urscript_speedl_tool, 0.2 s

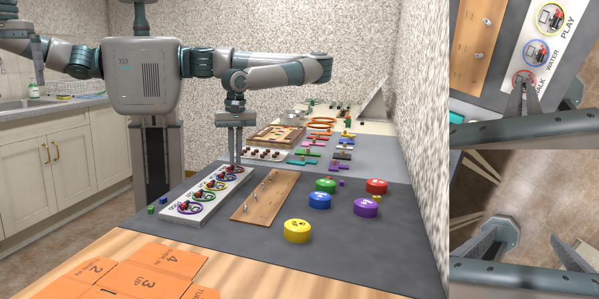R -600 71 975, 0 100 0, -100 0 0, 128. L 34 335 1045, 0 100 0, -99 0 -12, 10. Base. Camera 387, 0 27 96, 100 0 0

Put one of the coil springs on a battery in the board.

speedl(in_tool([0.000, 0.000, 0.000, 0.00, 0.00, 0.00]), a=5) # right
rq_move(0) # right
speedl(in_tool([0.000, -0.001, 0.009, 0.00, 0.00, 0.00]), a=5) # left
rq_move(255) # left
set_base([0.000, 0.000, 0.00])
